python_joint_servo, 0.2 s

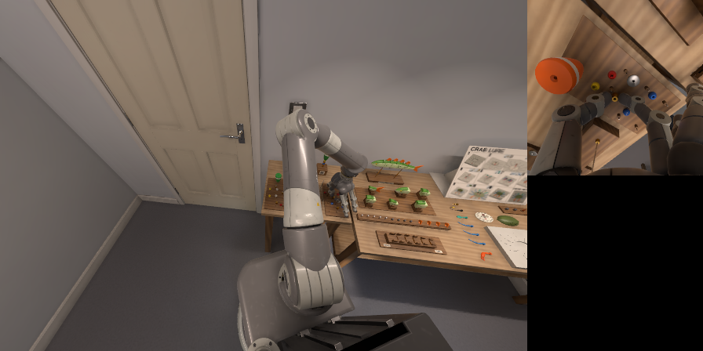R joints 9 62 -53 104 50 59 58, 413 -402 32, 0 0 -100, -98 -20 0, 10, tips 0 -18 175, 30 118 162, 0 15 177, -30 118 162. Torso joints 823. Camera 13 134 867, 61 -18 -77, -29 -96 0
arm.servo_j([0.159, 1.090, -0.917, 1.818, 0.870, 1.032, 1.011])
arm.gripper.move(0.010)
arm.move_thumb(0.000, -0.018, 0.175)
arm.move_index(0.030, 0.118, 0.162)
arm.move_middle(0.000, 0.015, 0.177)
arm.move_ring(-0.030, 0.118, 0.162)
torso.move(0.823)

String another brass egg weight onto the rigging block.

arm.gripper.move(0.000)
arm.move_thumb(0.000, -0.014, 0.174)
arm.move_index(0.030, 0.110, 0.168)
arm.move_middle(0.000, 0.010, 0.175)
arm.move_ring(-0.030, 0.110, 0.168)
